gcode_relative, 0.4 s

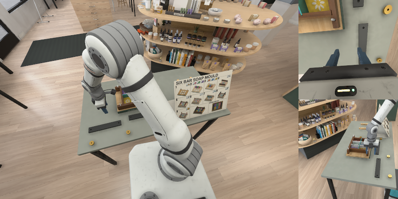R 434 346 944, 1 0 -100, -100 -9 -1, 53. Base. Camera -4 137 1563, 59 -11 -80, -18 -98 0

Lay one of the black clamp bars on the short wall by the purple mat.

G91 G1 X-58.7 Y58.5 Z-34.7
